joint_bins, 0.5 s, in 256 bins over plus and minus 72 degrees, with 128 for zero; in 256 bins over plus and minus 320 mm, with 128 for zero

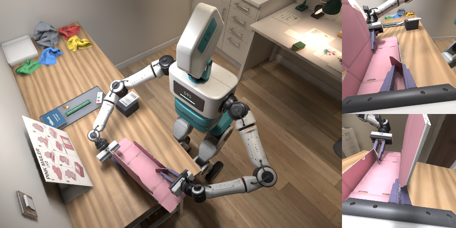R joints 73 29 -92 52 -29 64 -94, 577 -55 28, -4 88 -47, 100 3 -4, 3. L joints 49 59 -67 99 -54 52 -77, 436 105 27, 1 -86 -50, -100 -2 0, 24. Torso joints 299. Base. Camera 702 454 1157, -41 -43 -81, -70 72 -3

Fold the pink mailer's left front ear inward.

128 128 128 128 128 128 128 0 127 129 129 128 129 128 126 100 128 128 128 128
